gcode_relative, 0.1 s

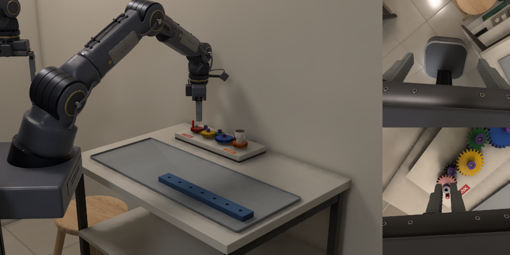R 504 -569 82, 0 0 -100, -100 3 0, 13. L 445 27 242, 0 0 -100, 0 -100 0, 110. Base. Camera -1173 -498 615, 95 -2 -32, -3 -100 -1

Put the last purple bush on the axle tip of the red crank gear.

T1 G91 G1 X0.2 Y1.7 Z-3.7 A0.0 B0.0 C0.0 S0.2
